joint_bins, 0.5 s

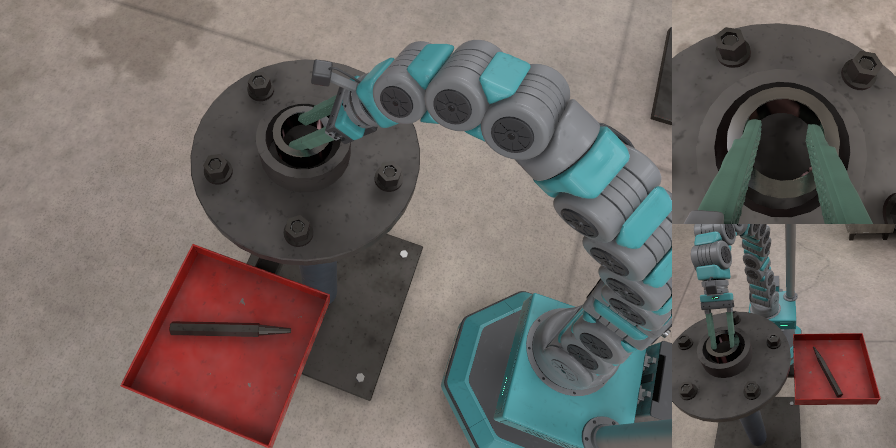R joints 25 3 -7 14 30 25 159, 651 -49 926, 65 6 -76, 9 -100 0, 40. Torso joints 209. Camera 434 361 1666, 14 -36 -92, -93 -36 -1

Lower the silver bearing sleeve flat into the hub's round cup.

127 126 125 136 137 121 117 95 128
